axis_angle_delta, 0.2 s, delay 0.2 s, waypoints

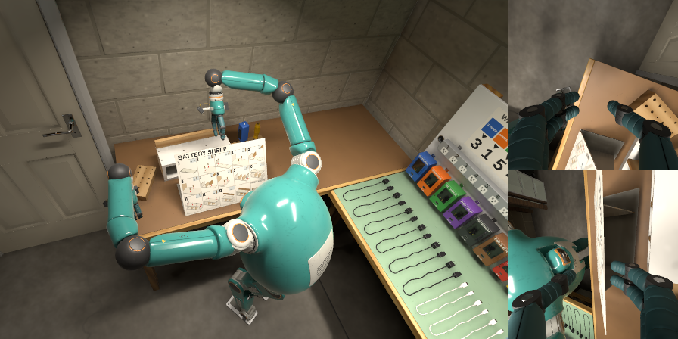R 421 -79 328, -42 24 -87, 76 -44 -49, 49, tips 0 -34 146, 12 33 146, -12 33 147. L 467 364 173, 0 0 -100, 97 -23 0, 40, tips 0 29 145, 12 -28 147, -12 -28 147. Base. Camera -197 619 1234, 33 -55 -77, -77 -63 12

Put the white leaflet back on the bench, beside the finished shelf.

done
